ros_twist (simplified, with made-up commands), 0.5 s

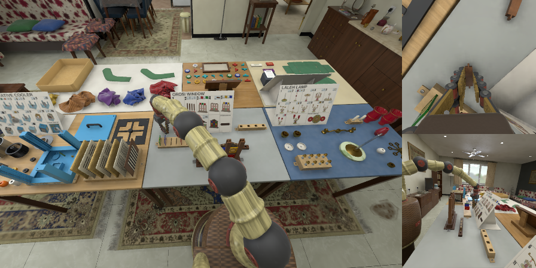R 672 461 22, 0 0 -100, 75 -67 0, 15. Base. Camera 6 200 915, 58 0 -82, 1 -100 1

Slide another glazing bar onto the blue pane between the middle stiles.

twist: {linear: {x: -0.001, y: -0.001, z: 0.026}, angular: {x: 0.00, y: 0.00, z: 0.00}}
gripper: {position: 0.000}
cmd_vel: {linear: {x: 0.000, y: 0.000}, angular: {z: 0.000}}
